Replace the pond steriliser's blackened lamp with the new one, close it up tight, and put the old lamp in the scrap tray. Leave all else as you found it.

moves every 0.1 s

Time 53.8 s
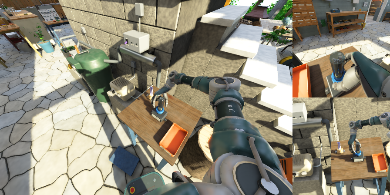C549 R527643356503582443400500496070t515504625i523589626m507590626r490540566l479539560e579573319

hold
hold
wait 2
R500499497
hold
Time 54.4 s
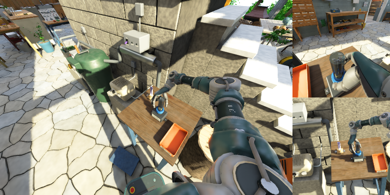C549 R527643356503582443400500496070t515504625i523589626m507590626r490540566l479539560e580572319

hold
hold
Rt500503500i500498500m500496500
Rt500504500i500497500m500495500
Rt500504500i500497500m500495500
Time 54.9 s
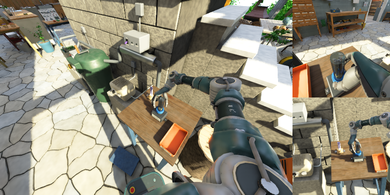C549 R527643356503582443400500496066t515507625i523587626m506587626r490540566l479539560e580572319

Rt500504500i500497500m500495500
Rt500504500i500496500m500495500
Rt500504500m500495500
Rt500504500i500496500m500494500
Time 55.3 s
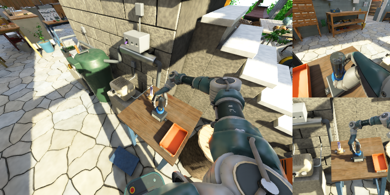C549 R527643356503582443400500496055t515512625i523583626m506580626r490540566l479539560e580572319

Rt500504500i500496500m500494500
Rt500504500i500496500m500494500
Rt500504500i500495500m500494500
Rt500504500i500495500m500494500
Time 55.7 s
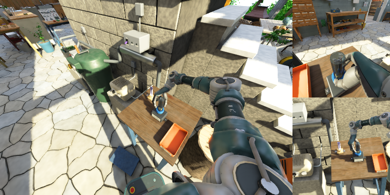C549 R527643356503582443400500496043t515517625i523577626m506572626r490540566l479539560e580572319

Rt500504500i500494500m500494500
R500500498t500504500i500494500m500494500
Rt500505500i500494500m500494500
Rt500500499i500494500m500499500
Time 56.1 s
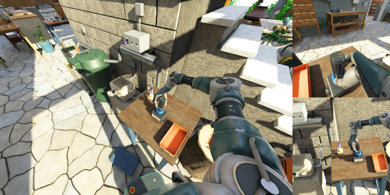C549 R527643356503582443400500496035t515519625i523570626m506567626r490540566l479539560e580572319

Ri500494500m500500499
Rt500503499i500498499m500497498
Rt500511499i500497499m500493498r500500498l500500499
Rt501516498i499495498m499491498r500500497l500500497
Ri499494499r500500497l501500497
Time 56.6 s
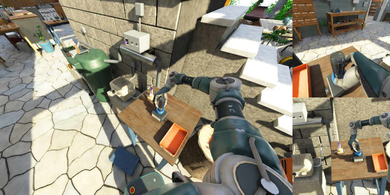C549 R527643356503582443400500496033t515520624i524568625m506566626r490540565l479539558e580572319

R499498498r500500497l501501497
R499493498i499493498m500492497r500500497l501501497
R500486497r500500497
R501477497t501515497r500500497l500500498
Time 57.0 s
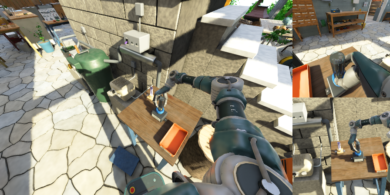C549 R527641356503582443400500496032t515520624i523567625m506566626r490540561l479540555e581571318

R501468497
R500459498r500501497l500500498
R500454498t502517497i499493499m500491497l500501498
R499452499t502519496i499492498m500490496
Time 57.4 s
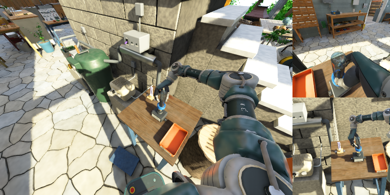C549 R528624355503582443400500496032t515520624i523567625m506566626r490541558l479540552e586564317

R499453499r500501499l500501499
R500457499500502500500l500501499
R504466501498506501500r499501499
R512483507492513504500
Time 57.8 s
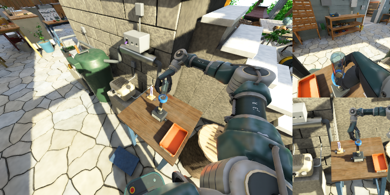C549 R528606356500582442400500500032t515520624i523567625m507566626r490542557l478541551e590558314

R519499513487519507500
R524509514487523509500
R524512513489525509500
R523514511492527509500
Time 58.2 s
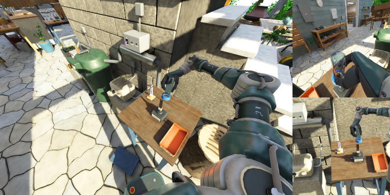C549 R537608361469568433406490533032t515520624i523567625m507566626r490542556l478542551e595563310

R521517509495529507500
R520521507498531505500
R518525507500533502500
R517530506501534498500
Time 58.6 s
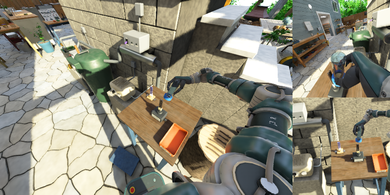C549 R544617367437561453432485572032t515520624i523567625m507566626r490542556l478542551e607566297

R515535505501536495500
R513539504500538491500
R511542503499540488500
R510545503497540486500
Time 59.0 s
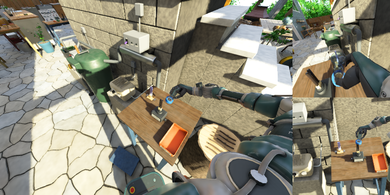C549 R551634372428569492480490597032t515520624i523567625m507566626r490542556l478542551e615564284

R508547502494537485500
R503544501493526485500
R498537501493516486500e487502523
R498531499495509490500
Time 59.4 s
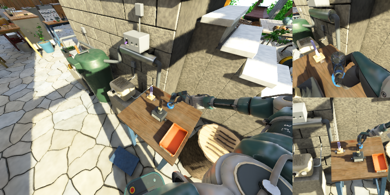C549 R554653374445583512520499598032t515520624i523567625m507566626r490542556l478542551e613564289

R499525497497503495500
R500515498
R499509499
R498504499
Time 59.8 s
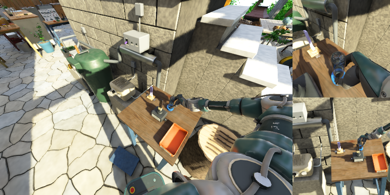C549 R554661373449585512523500597032t515520624i523567625m507566626r490542556l478542551e610567292

hold
hold
Rt502518496m499492497r500501499
Rt501509499i500496499m500496499r500501500
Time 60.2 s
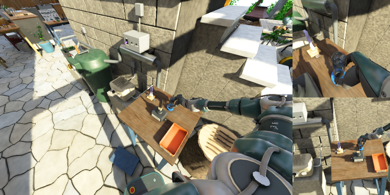C549 R554662374449585512523500597032t516520624i523567625m506566625r490543556l478542551e610568292

Rt499500500i500501500m501500500r500499500
Rt500499500m500501500r500499500
Rt500499500i500502500m500502500
Rt500499500i500502500m500502500
